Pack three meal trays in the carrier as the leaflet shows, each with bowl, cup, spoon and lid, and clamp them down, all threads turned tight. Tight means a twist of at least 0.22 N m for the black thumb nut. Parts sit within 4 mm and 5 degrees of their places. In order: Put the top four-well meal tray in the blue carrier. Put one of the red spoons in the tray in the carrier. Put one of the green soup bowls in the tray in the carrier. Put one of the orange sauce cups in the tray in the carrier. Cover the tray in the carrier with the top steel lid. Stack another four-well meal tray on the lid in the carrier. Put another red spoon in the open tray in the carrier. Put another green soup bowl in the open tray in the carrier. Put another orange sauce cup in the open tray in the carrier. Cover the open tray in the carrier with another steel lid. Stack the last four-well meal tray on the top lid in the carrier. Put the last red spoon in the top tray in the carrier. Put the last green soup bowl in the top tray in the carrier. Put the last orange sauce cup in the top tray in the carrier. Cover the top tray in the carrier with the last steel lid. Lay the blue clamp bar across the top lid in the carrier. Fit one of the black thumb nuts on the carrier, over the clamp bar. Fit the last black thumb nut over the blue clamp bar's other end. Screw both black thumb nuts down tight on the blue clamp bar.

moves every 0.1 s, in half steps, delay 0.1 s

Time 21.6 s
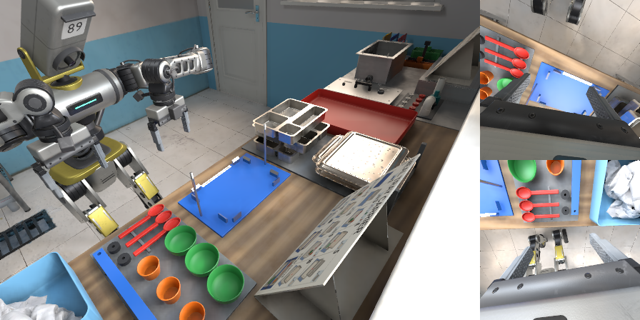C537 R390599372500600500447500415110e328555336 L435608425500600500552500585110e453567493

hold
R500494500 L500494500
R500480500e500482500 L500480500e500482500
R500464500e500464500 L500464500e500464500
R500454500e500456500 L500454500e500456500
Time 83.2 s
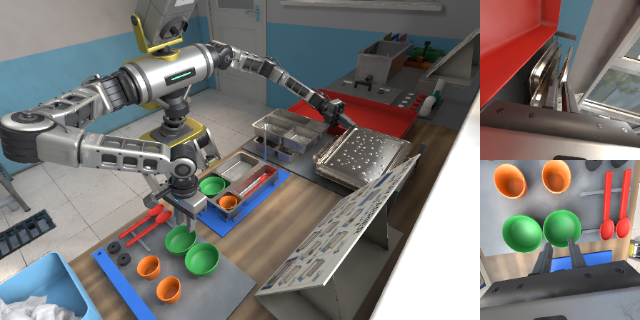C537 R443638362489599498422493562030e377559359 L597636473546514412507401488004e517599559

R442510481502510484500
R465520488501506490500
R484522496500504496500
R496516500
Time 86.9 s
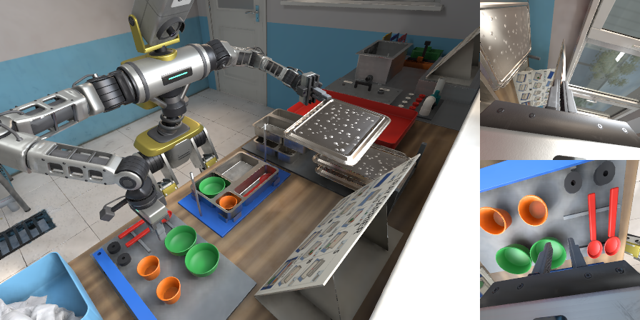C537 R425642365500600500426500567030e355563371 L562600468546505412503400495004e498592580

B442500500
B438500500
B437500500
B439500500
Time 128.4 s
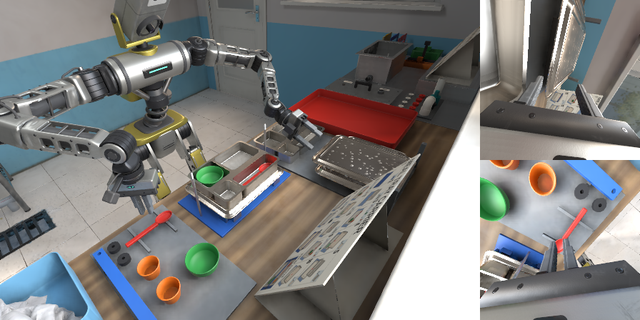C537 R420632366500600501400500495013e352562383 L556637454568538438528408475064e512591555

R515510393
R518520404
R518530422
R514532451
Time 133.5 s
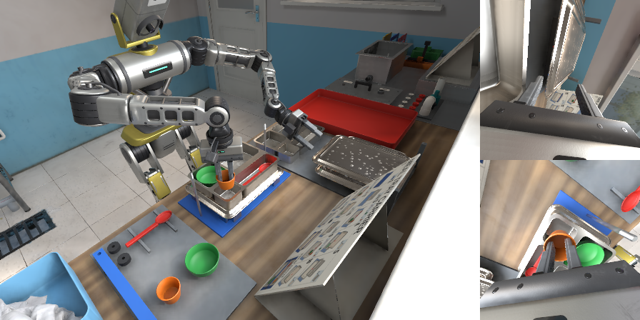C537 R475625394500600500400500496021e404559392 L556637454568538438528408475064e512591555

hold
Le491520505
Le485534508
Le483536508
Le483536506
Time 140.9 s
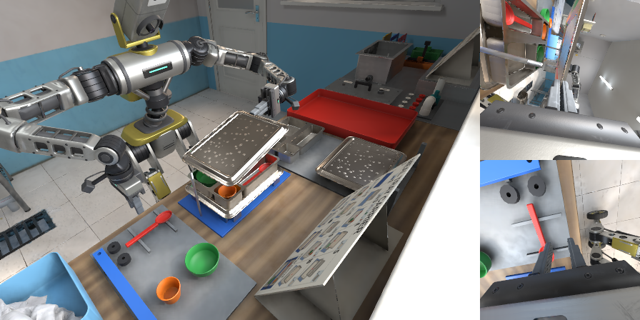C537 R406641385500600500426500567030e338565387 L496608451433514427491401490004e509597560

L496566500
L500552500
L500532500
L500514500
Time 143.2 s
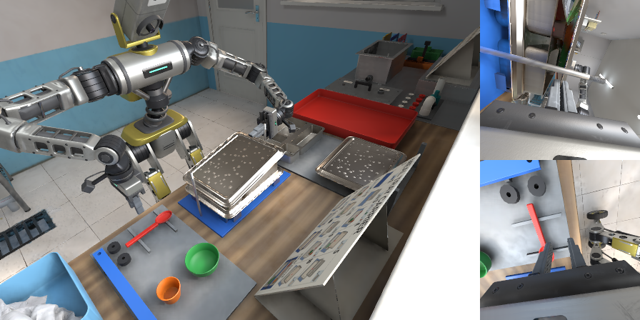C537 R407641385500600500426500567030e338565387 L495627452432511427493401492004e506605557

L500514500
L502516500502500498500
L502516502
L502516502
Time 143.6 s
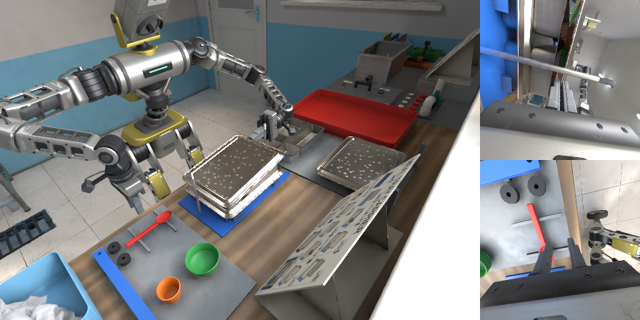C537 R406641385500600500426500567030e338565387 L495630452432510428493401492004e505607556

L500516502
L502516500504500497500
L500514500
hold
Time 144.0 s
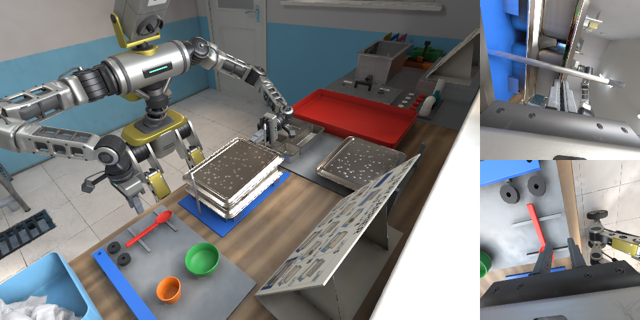C537 R406641385500600500426500567030e338565387 L495633452432511428493401492004e505608555

L500504500500500500520
hold
L500500500
hold
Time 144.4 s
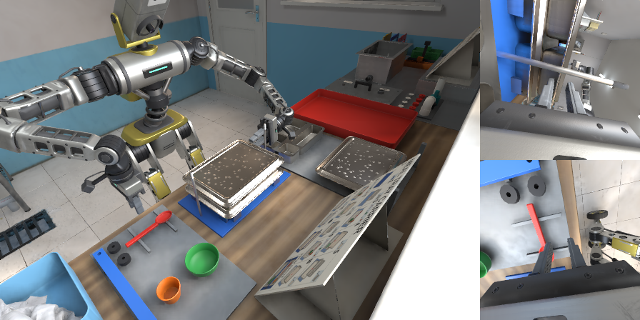C537 R407641385500600500426500567030e338565387 L495634452432511428493401492024e504608555

hold
hold
L509500509
L518498518
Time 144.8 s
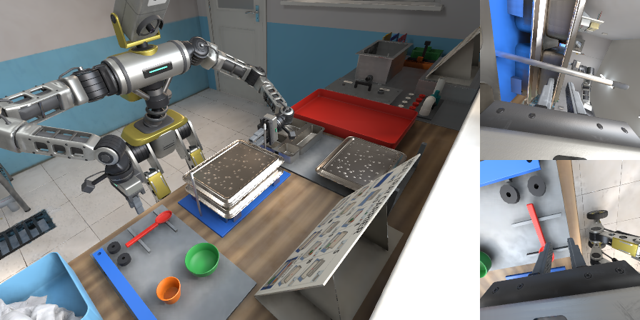C537 R406641385500600500426500567030e338565387 L496634453432511428493401492024e505608555

L527496528500498500500
L532494532500494500500
L535492527502482498500
L534492520502468498500e493470554
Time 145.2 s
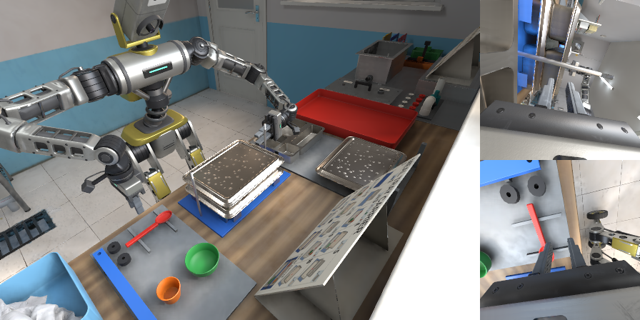C537 R407641385500600500426500567030e338565387 L502633458435512425493401491024e505606559

L530494514502462498500
L527498509504462499524
L526498505504464499500
L524498505504464499500
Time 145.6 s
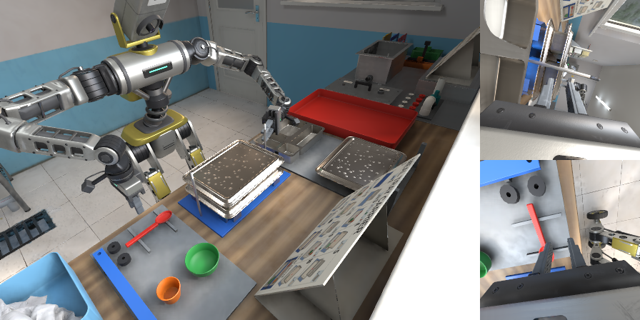C537 R406641385500600500426500567030e338565387 L508632461458515410494401486041e502600570

L523500507506462499500
L523500509506462499500
L523500509506464499500
L523502509506464499500
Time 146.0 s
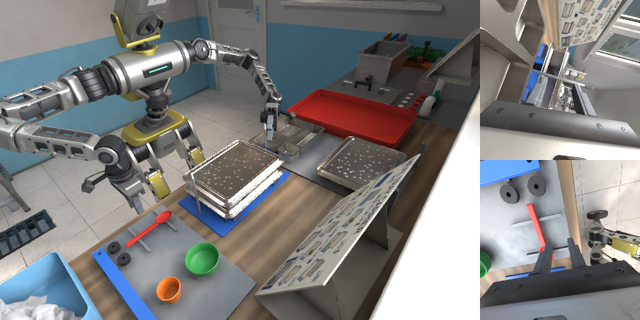C537 R406641385500600500426500567030e338565387 L513632462484519403498402481048e499595578

L525502509508464499500
L525502511510464499500
L527500513512464501500
L526502515514464502500
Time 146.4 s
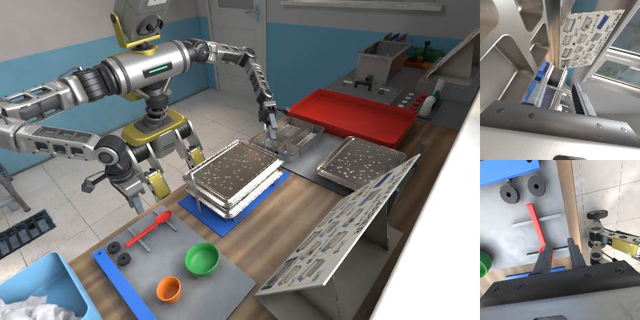C537 R406641385500600500426500567030e338565387 L518632465511526404503403474048e496594583

L526502515516466504500
L526502517517466506500
L526502519519468506500
L524504521521470509500
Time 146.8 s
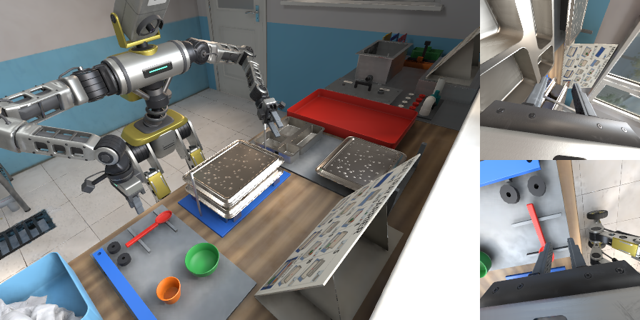C537 R407641385500600500426500567030e338565387 L524632468533538414515408465048e495593585

L523504523523474511500
L523504525525476513500
L519504525526478515500
L515504524528480518500
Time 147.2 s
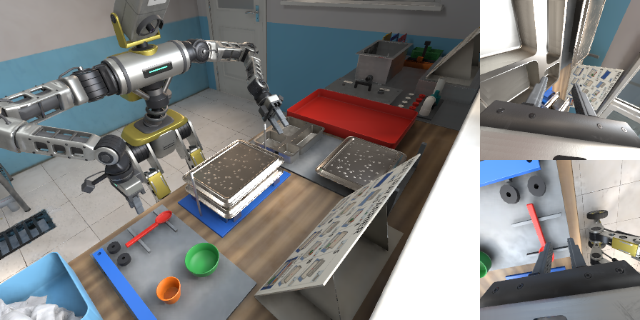C537 R406641385500600500426500567030e338565387 L529633474545558432533419452048e499588582

L513502524528484520500
L511502524528486522500
L509502523527488524500
L507502523527488524500
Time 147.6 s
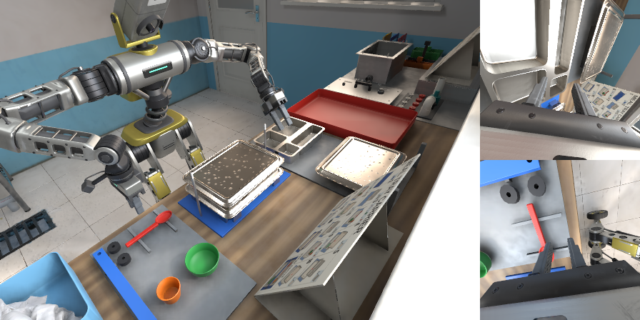C537 R406641385500600500426500567030e338565387 L532634479541577451550437441048e502589578

L507500523527490524500
L505500523527492526500
L505498523527494526500
L503498523527494526500
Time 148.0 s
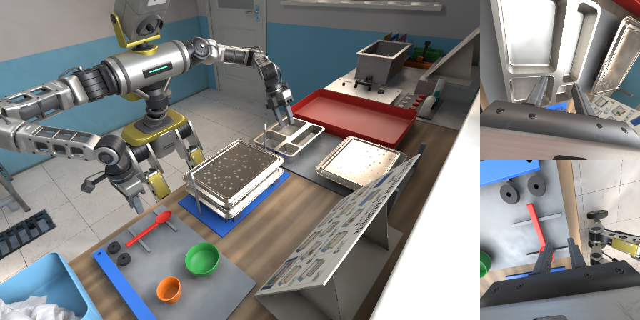C537 R406641385500600500426500567030e338565387 L533634484527592471564460434048e505592571

L503500523527494526500
L503502523527494526500
L503508523527494526500
L501514520523496525500
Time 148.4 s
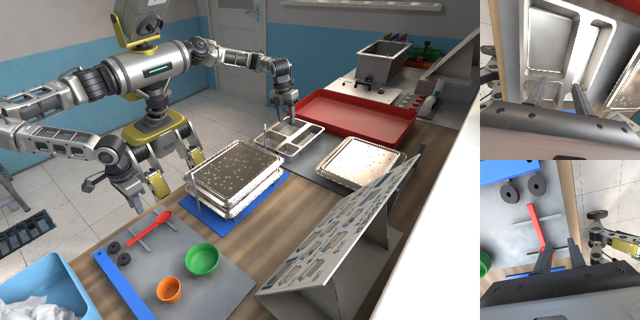C537 R406641385500600500426500567030e338565387 L534634489509599491572488432048e509595562

L500520516516498518500
L501522510509498509500
L501514504
L500506500502500500500
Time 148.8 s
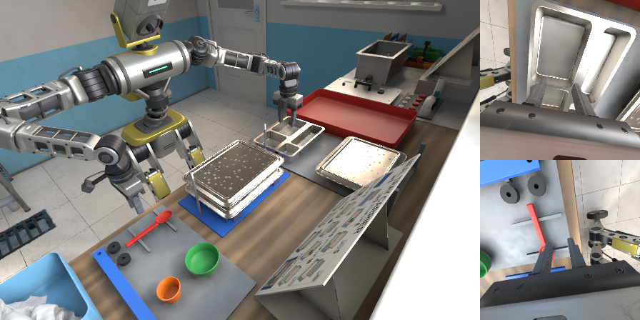C537 R407641385500600500426500567030e338565387 L534638492500600499573500432048e509596558

hold
hold
hold
B509500500
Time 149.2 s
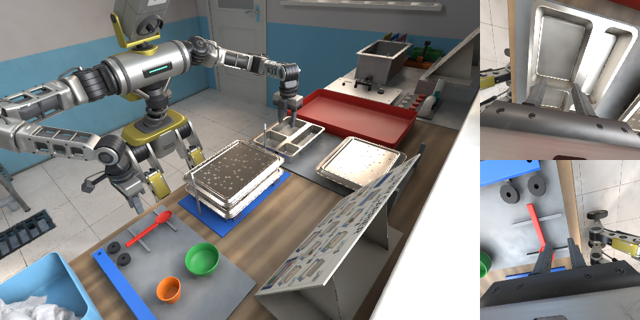C537 R406641385500600500426500567030e338565387 L534638492500600500573500432048e510596558

B522500500
R504502497500500500500 B531500500
B528500500
B515500500
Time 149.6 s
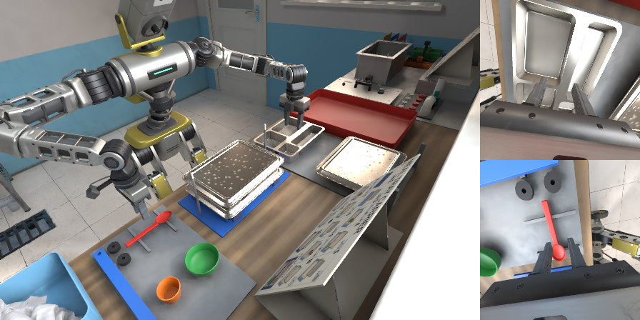C537 R415642377500600500426500567030e346565379 L542639484500600500573500432048e517596551

R496498503
hold
hold
hold
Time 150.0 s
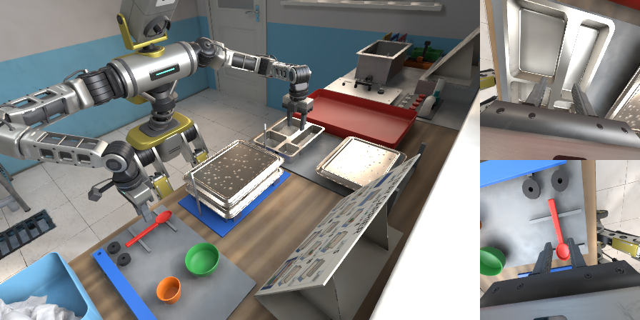C537 R415641377500600500426500567030e346565379 L542638484500600500573500432048e518596550

hold
hold
L500512500
L500524500
L500538498
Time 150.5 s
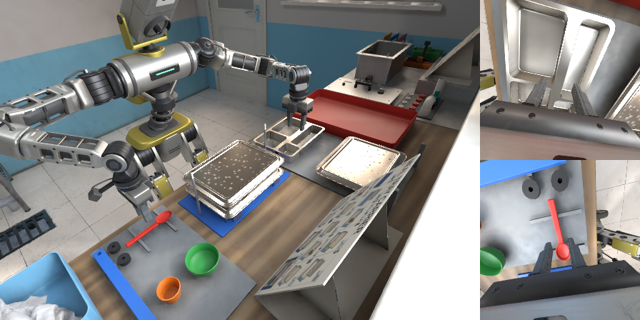C537 R415641377500600500426500567030e346565379 L542639484500600500573500432048e518597550

L500546498
L500548500500500498500
L500544500
L498534500
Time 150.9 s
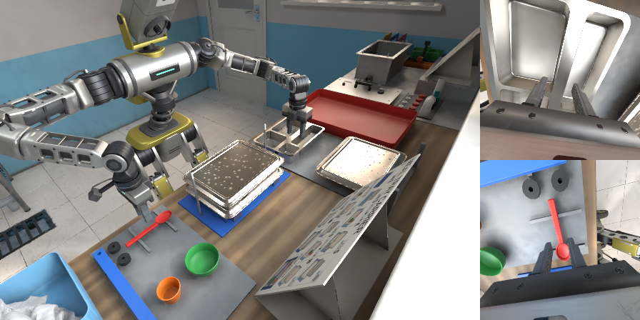C537 R415641377500600500426500567030e346565379 L542649483501600500573500432048e516600550

L500526500
L500514500
L500506498
L500502500
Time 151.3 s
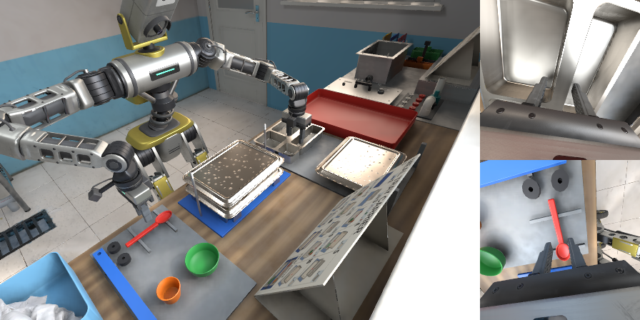C537 R415641377500600500426500567030e346565379 L542654483501600500573500432048e516601550

hold
L500500500500500500460
L500500500500500500460
L500500500500500500463
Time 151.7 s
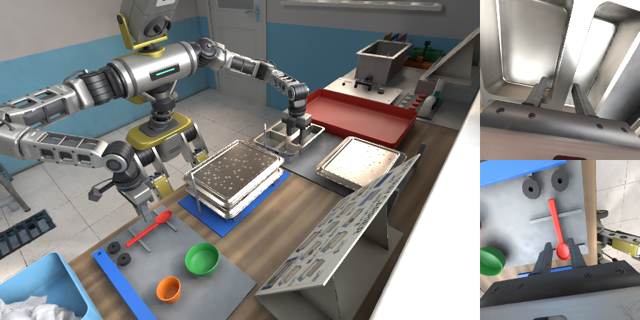C537 R415641377500600500426500567030e346565379 L542654483501600500573499432024e515601550

hold
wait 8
L500490500
L502476498
L512452487
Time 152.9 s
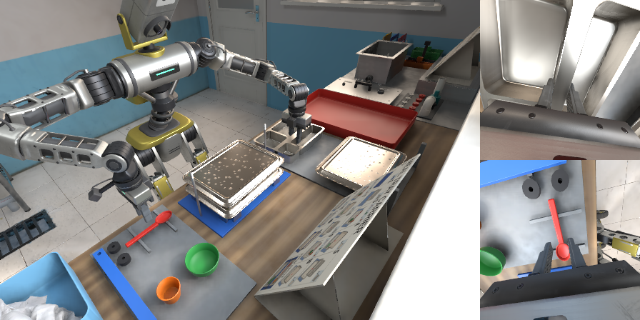C537 R415641377500600500426500567030e346565379 L542653483501600500573500432024e516601550

L523436475
L536426458
L545426443
L548430436
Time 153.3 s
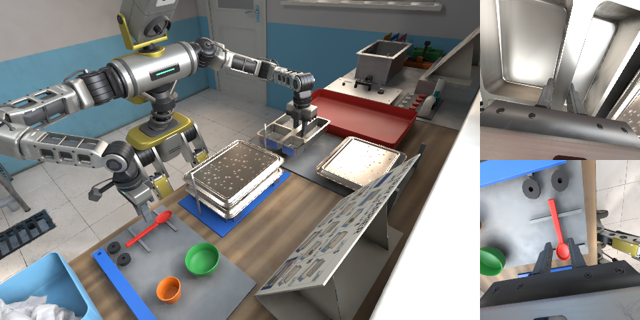C537 R415641377500600500426500567030e346565379 L548640477501600500573500432024e520598539

L543434429e521464412
L534434424500500500500e519448412
L524434420
L507436416
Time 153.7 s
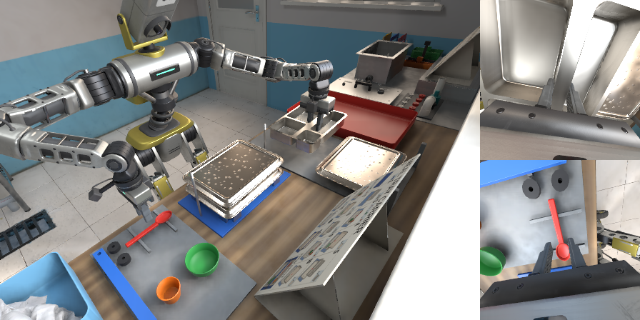C537 R415641377500600500426500567030e346565379 L557626461500600501573500432024e524588519

L489440414
L470446416
L456452418e484460432
L448456419e482456437
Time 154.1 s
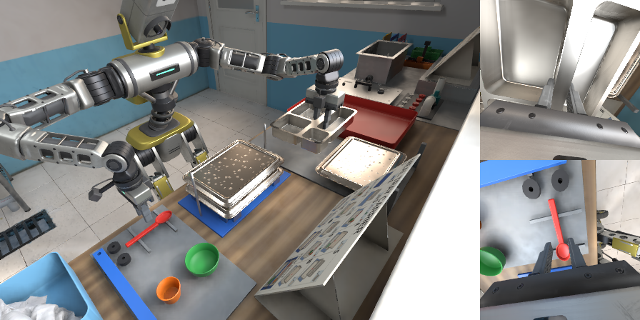C537 R415641377500600500426500567030e346565379 L553614442500600501573500432024e521580501

L444458420
L437460422
L433464425
L430466429
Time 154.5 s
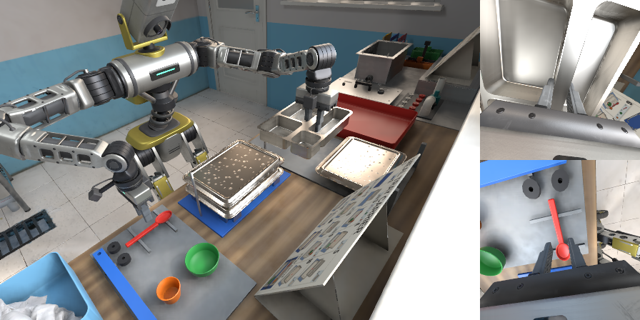C537 R415641377500600500426500567030e346565379 L542606427501600500573500432024e517574490

L426470432
L419474435
L414482443
L408496462e479504477
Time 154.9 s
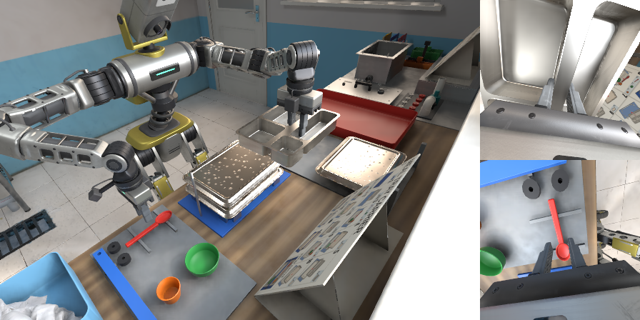C537 R415641377500600500426500567030e346565379 L524600410501600500573500432024e505568475

L403512484e502510500
L406530506e519514523
L410540525e528514532
L417550538e532510536
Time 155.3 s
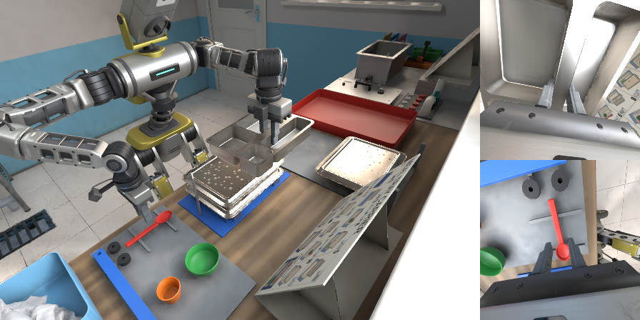C537 R415641377500600500426500567030e346565379 L503604408501600500573499432024e507571477

L424558545e529516538
L438562543e521528529
L453558534e512534520
L473544521e506526513
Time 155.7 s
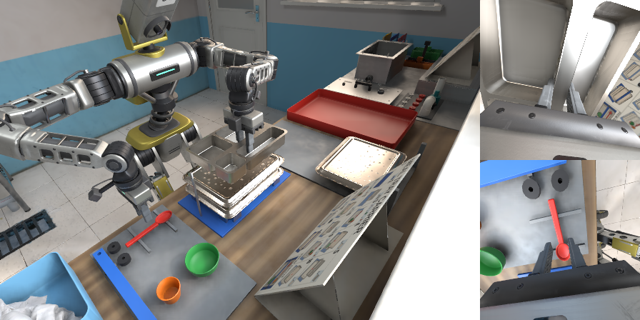C537 R415641377500600500426500567030e346565379 L489615415501600500573499432024e511574482

L487528510
L496512503500500502500
hold
hold
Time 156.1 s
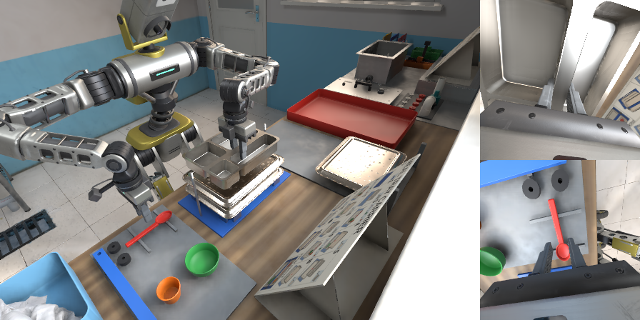C537 R415641377500600500426500567030e346565379 L485622418500600500573500432024e512579484

hold
R500510500 L502504500
R502522502 L502510500
R504532502 L502516500502498500500
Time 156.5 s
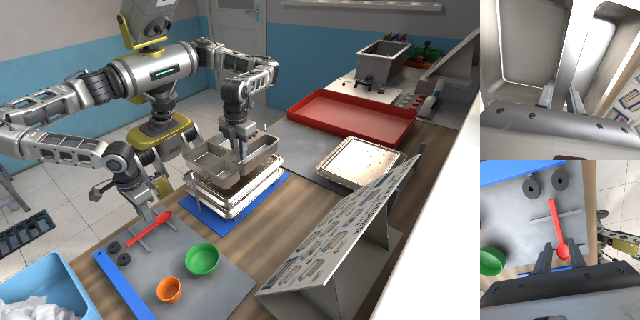C537 R415643377500600500426500567030e347566379 L486623418500600500573500432024e512579484

R502538500500502500500 L502520500
R500540500 L500520500
R500538500 L500518500
R500530500 L500512500
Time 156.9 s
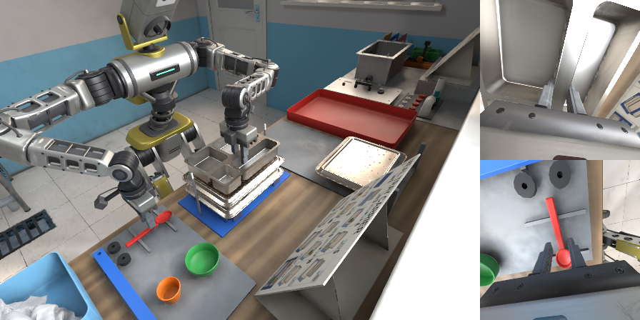C537 R415651377500600500426500568030e349568377 L486627418500600501574500433024e512582484

R500520500 L500510500
R500512500
R500506500
L498500500
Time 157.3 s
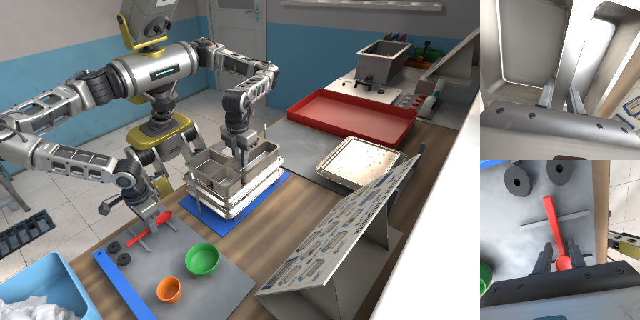C537 R415655377500600500426500568030e350569377 L486629418500600501574500433024e512582485

hold
R500500500500500500470
hold
hold
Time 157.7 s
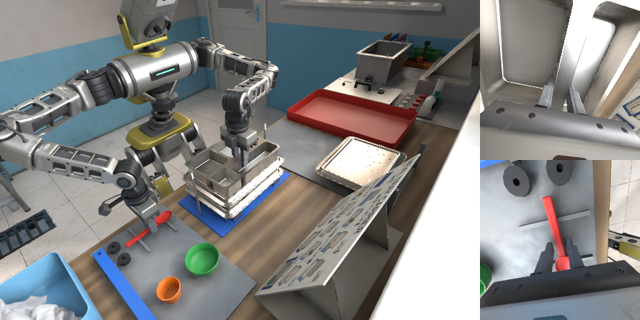C537 R415655377500600500426500568013e350569377 L486629418500600501574500433024e512582484

hold
L500502502500500500520
hold
hold
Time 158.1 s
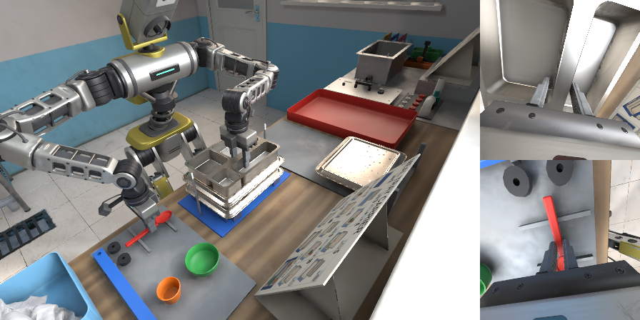C537 R415655377500600500426500568013e350569377 L486629418500600501574500433044e512583485

hold
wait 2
R500488500 L500488500
R502472500 L500474500
R513450496 L500458500
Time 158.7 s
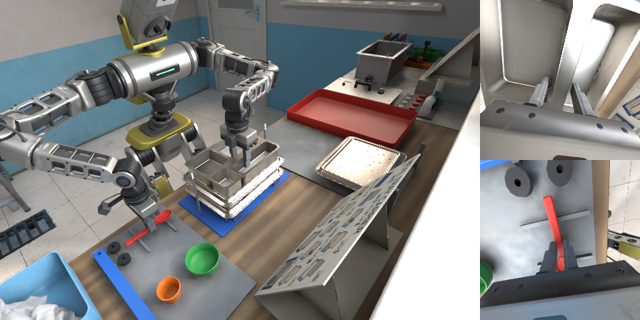C537 R416652377500600500426500567013e350568377 L486627418500600501574500433044e512581484

R526434487 L502448500
R547428476e535472490 L517448508498500498500
R566428470e554462487 L536460519495500495500
R581430468 L562474534489500489500
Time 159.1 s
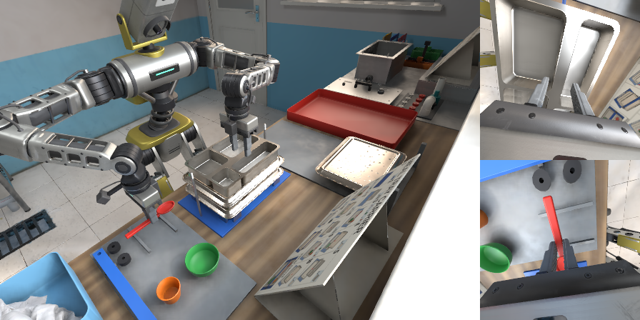C537 R425637372500600500426500568013e356562376 L490616420502600498574497433044e514576487

R584434470 L581484546486500484500
R588436475 L590488552484500484500e542488586
R589438481 L594492556484500484500
R592442491 L591492562484500482500
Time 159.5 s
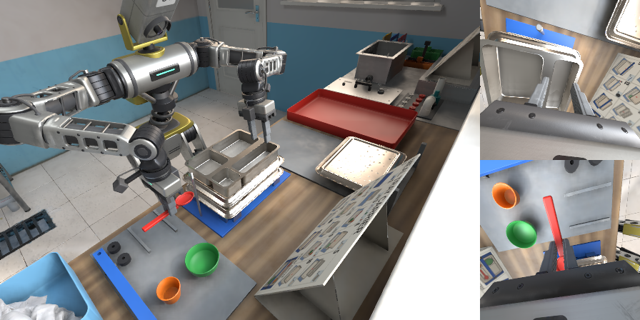C537 R444623367499600500426499568013e374556374 L509614431514598487573480434044e523575505

R595444502 L587492565484500482500
R595448516 L582490569484500482500
R595454530 L578492572484500480500
R591464548 L573494578484500480500
